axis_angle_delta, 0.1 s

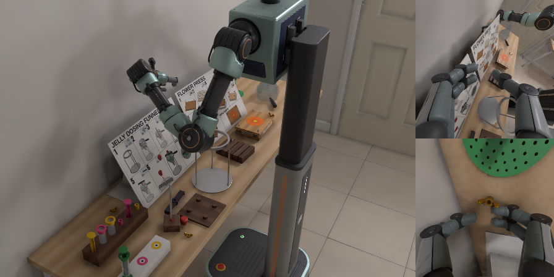R 480 -483 6, 24 11 -96, -97 4 -24, 24, tips 0 -21 129, 12 20 131, -12 20 130. L 400 134 387, 6 -80 -59, -89 -32 34, 25, tips 0 22 145, 12 -20 146, -12 -21 146. Base. Camera -539 1473 1229, 41 -72 -56, -87 -50 1

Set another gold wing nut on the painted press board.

right position: -0.3 -1.1 0.0; rotation: -0.97 0.15 -0.20 2.5; gripper: 2.3; thumb: 0.0 0.1 0.0; index: 0.0 -0.1 -0.1; middle: 0.0 0.0 0.0
left position: 0.0 0.0 0.0; gripper: 2.6; thumb: 0.0 0.0 0.0; middle: 0.0 0.0 0.0
base: 0.0 0.0 0.0
